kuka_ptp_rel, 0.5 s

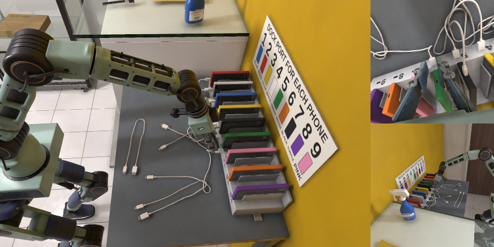R joints 6 30 8 85 -10 45 13, 673 -14 80, 36 -4 -93, 12 99 0, 22. Torso joints 267. Base. Camera 503 -477 802, 9 61 -79, 99 -10 4

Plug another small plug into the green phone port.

PTP_REL {A1 -13.45, A2 -3.40, A3 -9.86, A4 -0.06, A5 -7.70, A6 8.42, A7 37.20}
